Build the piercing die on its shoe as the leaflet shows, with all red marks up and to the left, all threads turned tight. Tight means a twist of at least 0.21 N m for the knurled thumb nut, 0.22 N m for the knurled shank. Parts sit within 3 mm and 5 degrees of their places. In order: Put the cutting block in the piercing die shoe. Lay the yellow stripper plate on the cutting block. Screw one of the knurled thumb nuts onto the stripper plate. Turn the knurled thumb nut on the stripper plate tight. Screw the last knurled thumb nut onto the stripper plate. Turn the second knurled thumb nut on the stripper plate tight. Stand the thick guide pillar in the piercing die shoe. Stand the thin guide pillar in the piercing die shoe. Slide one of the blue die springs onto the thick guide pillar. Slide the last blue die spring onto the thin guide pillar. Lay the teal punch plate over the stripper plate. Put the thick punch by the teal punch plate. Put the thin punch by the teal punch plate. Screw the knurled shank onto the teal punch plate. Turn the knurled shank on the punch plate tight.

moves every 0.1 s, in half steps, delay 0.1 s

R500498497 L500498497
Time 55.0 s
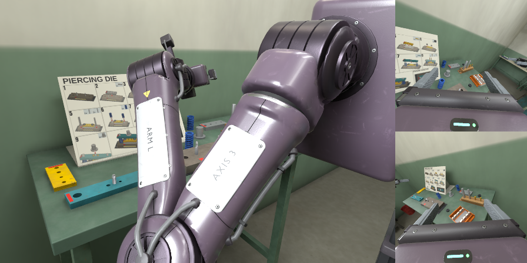C520 R625524509409531526532515594110e690522415 L497528431520517597594470486110e494561305

R500494497 L500494497
R500482497e500484500 L501484496e500484500
R501466496e500468500 L501468496e504468498
R501454496e500458500 L501456496e500458500
R501446496e500456503 L500448497e492456504
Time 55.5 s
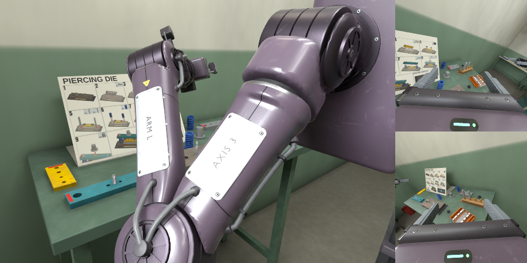C520 R625518508409531526532515594110e690519415 L497523431520517597594470486110e493557305

R500448497e500456503 L500448497e492456504
R498456499e500458500 L500456497e497458500
R500460497e500460500 L500460497e500460500
R501458496e500460500 L501460496e500460500
R501458496e500462500 L501460496e501462498
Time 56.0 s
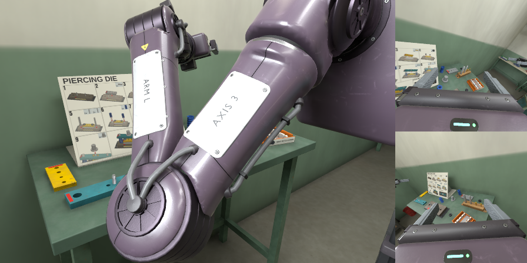C520 R625506509409531526532515594110e691507415 L497510431520517597594470486110e492545306

R501462496e500462500 L500462497e503462500
R500464497e498462499 L500464497e506462499
R500472497e500464497 L500474497e511466495
L500488497
hold
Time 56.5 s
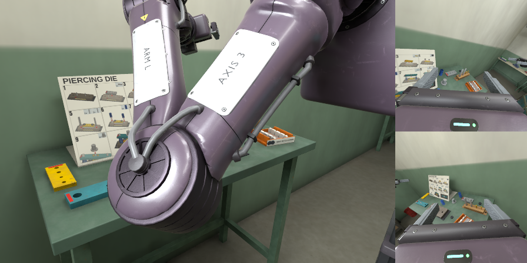C520 R625497509409531526532515594110e690496415 L497501431520517597594470486110e493534305

hold
hold
hold
R485502494499502494500
R467510491499502487500
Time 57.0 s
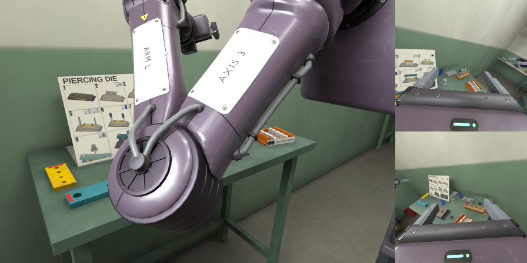C520 R625497509409532526532515594110e690496415 L497502431520517597594470486110e494534305

R446520486498504479500 L501498496
R427528482495506472500
R416532480493508468500e500490532
R412534479492510467500e499484550
R412534479492510467500e496472568
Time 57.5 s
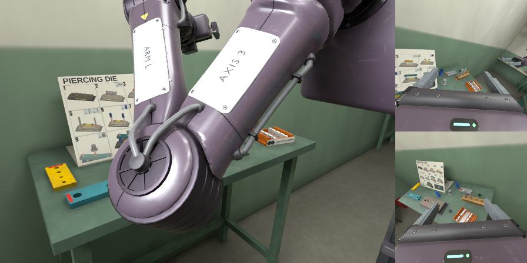C520 R606505505421554529540511591110e690494419 L497501431520517597594470486110e494534305

R413534480492508467500e488462590
R415534479490508466500e473452614
R413534477490508466500e455452630
R413532477489508467500
R417530478488508469500
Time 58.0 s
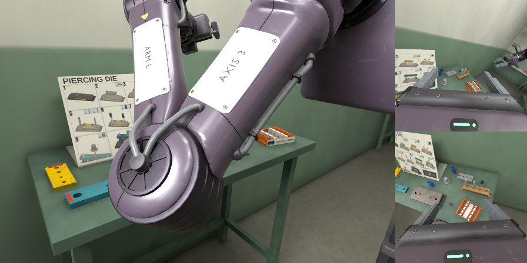C520 R582515500445579528550505587110e684484446 L498501431520517597594470486110e494534305

R435522481491506474500
R453516484493504483500
R463512486495502487500
R468510487495502487500e440472543
R470510491494504488500e447460533
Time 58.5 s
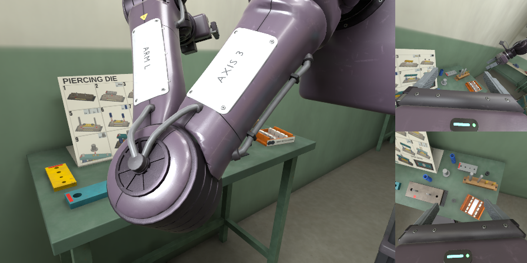C520 R566521496463590523554501584110e663476472 L497501431520517597594470486110e494534305

R473506493497504490500e455464525
R485504494e474482513
hold
R502498497500500500500
hold
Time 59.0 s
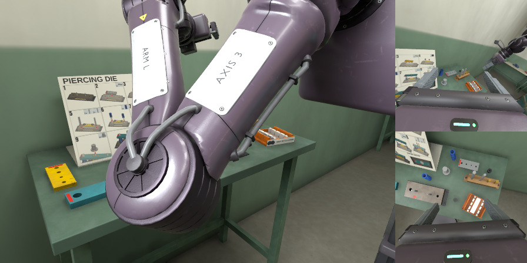C520 R561522495469593521556500583110e655470477 L497501431520517597594470486110e494534305

hold
hold
hold
R502498497
hold
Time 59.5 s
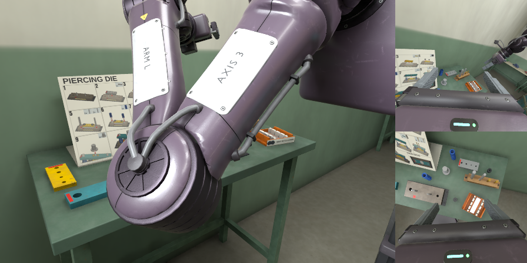C520 R561523495469593521556500583110e655470477 L497501431520517597594470486110e494534305

R501496496
hold
hold
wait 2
L504498498
L509498501500504500500
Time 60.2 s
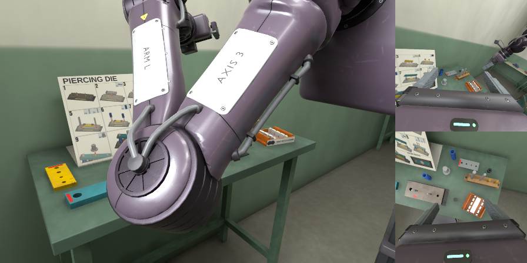C520 R561522495469593521556500583110e654469477 L497501431520517597594470486110e494534305

L514498505499506502500
L518498506497506500500
R501500498 L523498506497508500500
L526498509496510502500
L529502508493512503500e469482520
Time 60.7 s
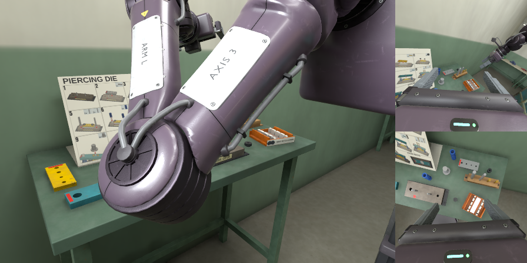C520 R561522495469593521556500583110e654470477 L501501433525518595594470481110e490533307

L530504509493512503500e467478518
L533504509492512504500e467478523
L534508507489514505500e464476526
L533512506488514506500e461470527
L529516504487512508500e463466528
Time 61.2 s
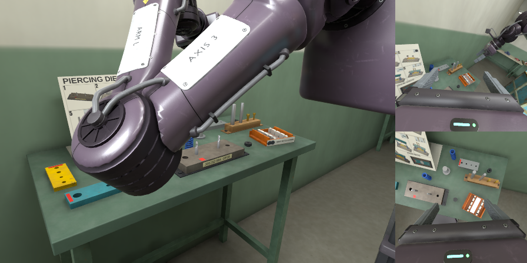C520 R561522495469593521556500583110e655469477 L510503436535527590592472472110e482527313

L526518501484510508500e461462527
L521522498481510509500e463456525
L515528496480510511500e464452523
L507530493479506512500e466448520
L498532489478502514500e468446517
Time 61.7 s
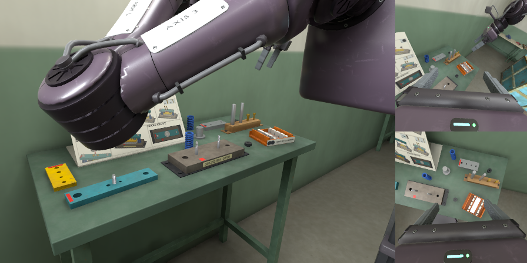C520 R561522495469593521556500583110e655469477 L516510437541546579591475467110e470513321

L488532486478500514500e472446515
L477534484476498513500e474442509
L469532481476496513500e478440507
L459530478475492514500e480440503
L450528474475488514500e486442500
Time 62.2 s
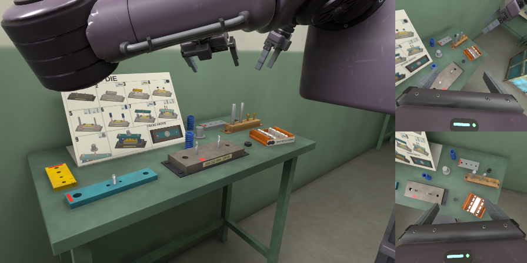C520 R561522495469593521556500583110e655469477 L512518434533565568594480473110e464500322

L445524471478484514500e490442493
L440520467479482512500e494444491
L434514465479480512500e496448488
L431510463482478512500e498450489
L432506461483476510500e503456482
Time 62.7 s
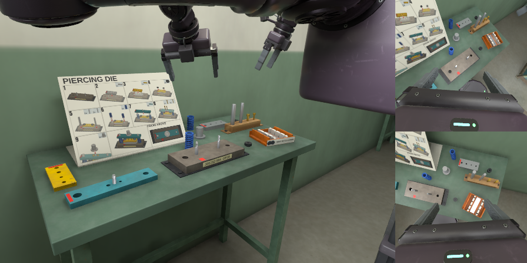C520 R561522495469593521556500583110e655469477 L493525425513582555599489494110e462482318

L431504459484476508500e506460482
L434500458485476507500e505464479
L437498458488476506500e508468481
L444494458489476505500e508472481
L447492457490476503500e509472480
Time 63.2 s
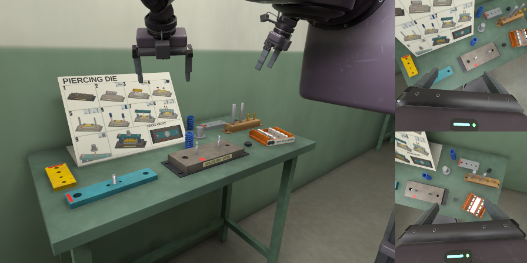C520 R561523495469593521556500583110e655469477 L476526416497589545599495516110e464474313

L450492460492476504500e509478484
L456492462493478503500e508484486
L464494465494480501500e508486486
L469494468496482502500e508488486
L474494471497484500500e506492487
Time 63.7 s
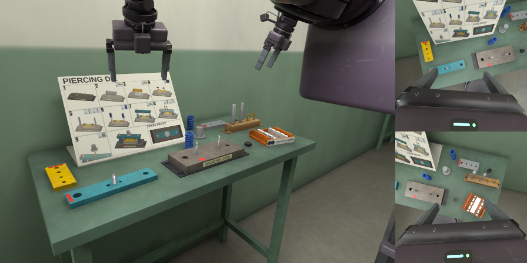C520 R561522495469593521556500583110e655469477 L463524405486592537593499537110e467468307

L477494474497486500500e504496491
L482494477497490500500e505492493
L488496482498492499500
L492496487500492500500
L494498491
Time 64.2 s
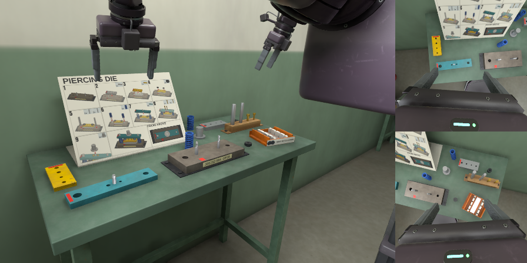C520 R561522495469593521556500583110e655470477 L457523399482593533588500548110e468467303

hold
hold
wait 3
L504496498
L505496496
hold
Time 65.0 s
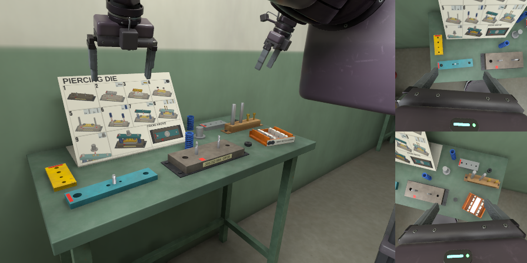C520 R561522495469593521556500583110e655469477 L456523398481593533587500550110e469467302

hold
hold
B502499500
B511495501
B522489502
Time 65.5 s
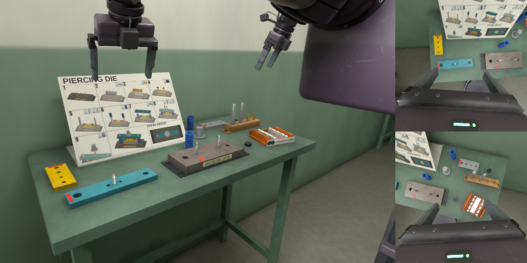C520 R561522496469593522556499583110e654469479 L456522398481592533587500550110e468467304

L497502508498500499500 B533484503
B538481504
B540481504
B535483503
B527487502
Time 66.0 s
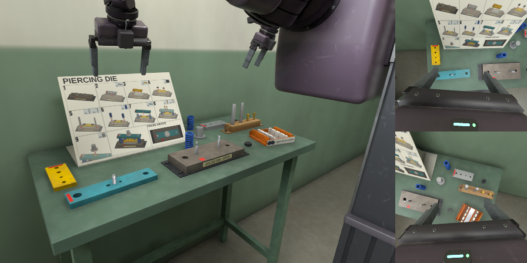C520 R552523519469593520555500584110e646469501 L448523420481593532586500551110e462467324

B515492501
hold
hold
L502498494
hold
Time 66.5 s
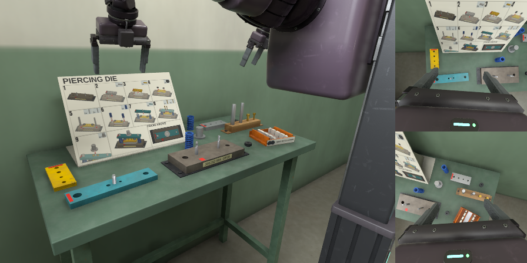C520 R552522520468592521555499584110e645470505 L448522421481593533586500551110e462467327

hold
hold
hold
hold
hold
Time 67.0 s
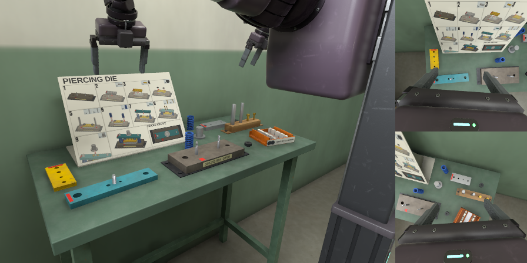C520 R551523522469593521555500584110e644469505 L447523423481593532586500551110e461467328

hold
R492510504500510500466 L491512496500500500466
R483524510498520499500e472482512 L476528493498498499500
R478534514497528498500e461470514 L462546485
R474536516500534497500e450464516 L451560480498496499500
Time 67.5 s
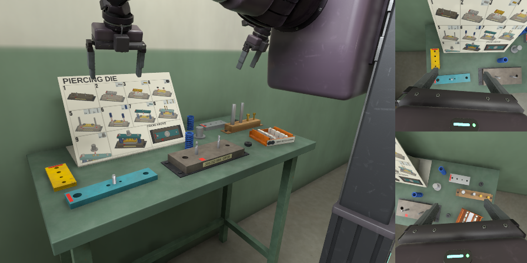C520 R549526523472593523563500578110e642468506 L444527421481593531586500552110e461468327

R472540515500538497500e441466517 L446570476
R472540515498538499500 L446574476500496500500
R472540515498538499500 L446576476499494502500
R474540516498538499500 L447576477497494500500
R473540518498536499500 L448576480498496499500
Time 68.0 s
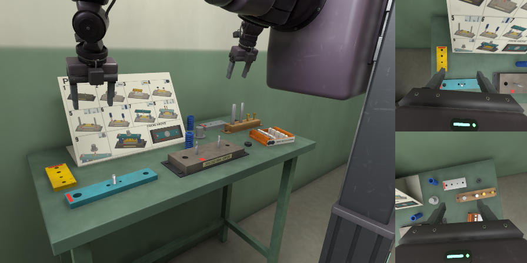C520 R540537528484594530587499550076e626461511 L429548415481594529583500555076e462474324

R473538518497536500500 L448576480500496500500
R471538516497538500500e429500506 L449576479500496500500
R472538515498538499500e424490500 L451576480498496499500
R474538513498536499500e428496498 L452578481498494499500
R475540514497536500500e432512499 L454580482
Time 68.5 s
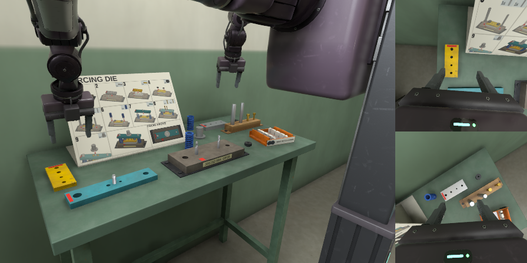C520 R531550533497595531599499513076e603461513 L412572409481595526581499559076e459478330

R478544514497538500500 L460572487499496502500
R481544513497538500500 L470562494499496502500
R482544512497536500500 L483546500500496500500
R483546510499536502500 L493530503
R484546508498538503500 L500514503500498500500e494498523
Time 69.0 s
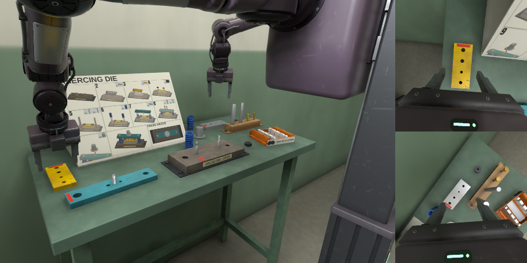C520 R525561537507596528598499480076e590466512 L404587408481595525579500562076e456481338

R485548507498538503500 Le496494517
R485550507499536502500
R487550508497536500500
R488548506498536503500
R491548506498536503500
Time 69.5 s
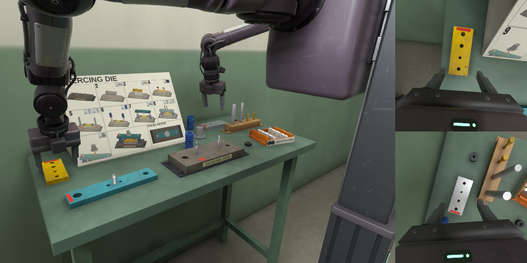C520 R520576539514597521584499446076e577477509 L404589408481595525578500562076e455481340

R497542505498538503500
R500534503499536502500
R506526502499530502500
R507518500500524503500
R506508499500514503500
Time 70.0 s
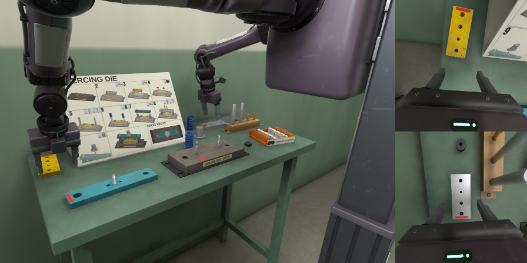C520 R519586540518597514563499422076e569487504 L404589408481595525578500562076e455481340

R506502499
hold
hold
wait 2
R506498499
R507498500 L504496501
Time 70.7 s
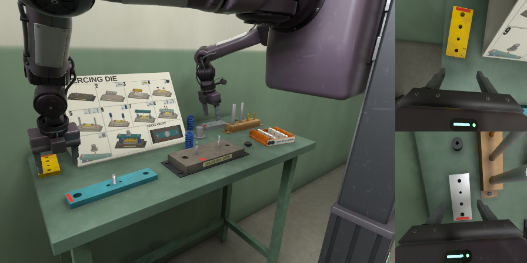C520 R519587540518597514560500420076e568489503 L404589408481595525578500562076e455481340

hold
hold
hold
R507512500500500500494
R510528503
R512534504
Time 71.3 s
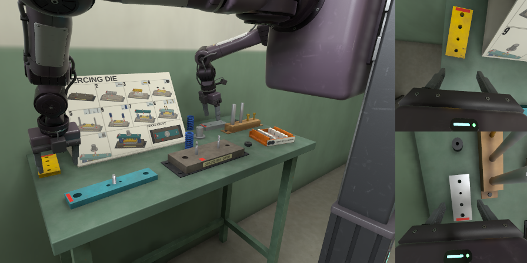C520 R520588541518597514560500420076e569489503 L404589408481595525578500562076e455481340

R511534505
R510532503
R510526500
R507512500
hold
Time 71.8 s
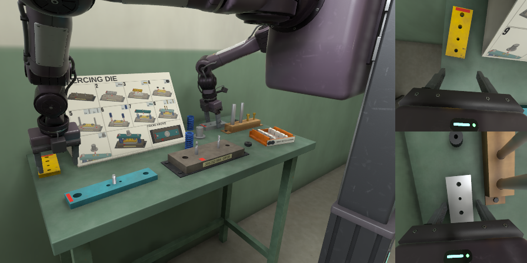C520 R521597542518597514560500420070e567495501 L404589408481595525578500562076e455481340

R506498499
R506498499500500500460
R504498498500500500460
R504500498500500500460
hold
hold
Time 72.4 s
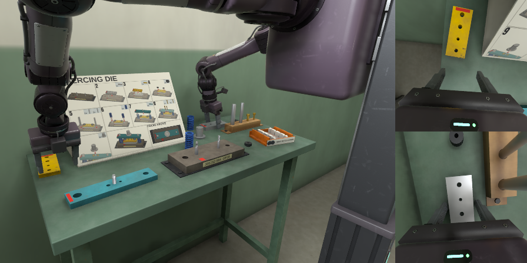C520 R521598542519597514560500420062e567496501 L404589408481595525578500562076e455481340

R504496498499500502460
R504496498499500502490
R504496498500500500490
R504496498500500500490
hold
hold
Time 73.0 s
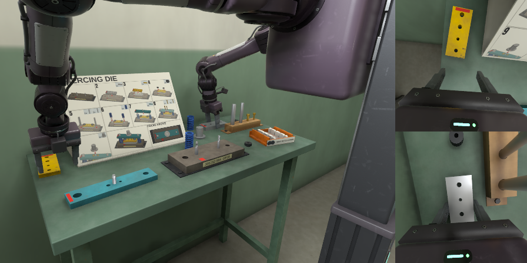C520 R521598542518597513560500420056e567496501 L404589408481595525578500562076e455481340

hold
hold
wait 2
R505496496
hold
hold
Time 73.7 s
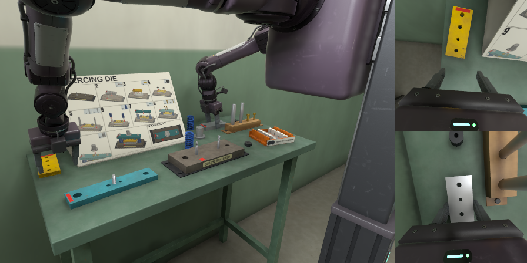C520 R521598542519597514560500420056e567496501 L404589408481595525578500562076e455481340

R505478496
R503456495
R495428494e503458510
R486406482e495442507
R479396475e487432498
